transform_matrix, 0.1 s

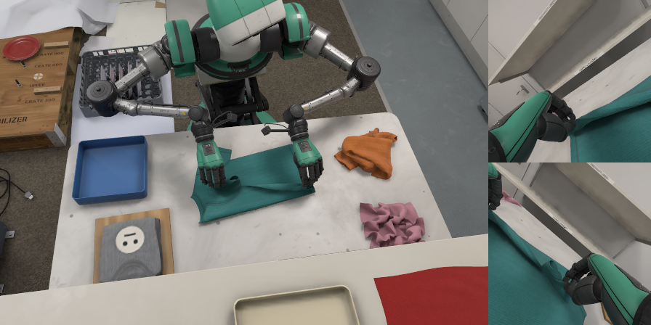R 588 -176 52, 38 1 -92, 92 3 38, 0, tips 17 47 121, 23 58 126, 4 56 124, -12 51 122, -28 53 109. L 655 93 47, 50 2 -87, -87 -3 -50, 0, tips 16 -46 122, 21 -59 126, 4 -54 125, -12 -52 122, -28 -53 109. Base. Camera 1168 -263 1093, -51 15 -85, 25 97 2
right matrix: -0.033 0.923 0.384 0.588 0.999 0.031 0.012 -0.176 -0.001 0.384 -0.923 0.052; gripper: 0.000; thumb: 0.017 0.047 0.121; index: 0.023 0.058 0.126; middle: 0.004 0.056 0.124; ring: -0.012 0.051 0.122; little: -0.028 0.053 0.109
left matrix: 0.033 -0.868 0.496 0.655 -0.999 -0.025 0.021 0.093 -0.006 -0.497 -0.868 0.047; gripper: 0.000; thumb: 0.016 -0.046 0.122; index: 0.021 -0.059 0.126; middle: 0.004 -0.054 0.125; ring: -0.012 -0.052 0.122; little: -0.028 -0.053 0.109
base: 0.000 0.000 0.000

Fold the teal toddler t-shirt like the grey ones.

right matrix: -0.033 0.923 0.383 0.583 0.999 0.031 0.012 -0.176 -0.001 0.383 -0.924 0.043; thumb: 0.018 0.069 0.109; index: 0.019 0.040 0.118; middle: 0.005 0.049 0.121
left matrix: 0.032 -0.868 0.495 0.649 -0.999 -0.024 0.022 0.093 -0.007 -0.495 -0.869 0.039; thumb: 0.019 -0.070 0.110; index: 0.020 -0.040 0.118; middle: 0.005 -0.048 0.122; ring: -0.012 -0.051 0.122
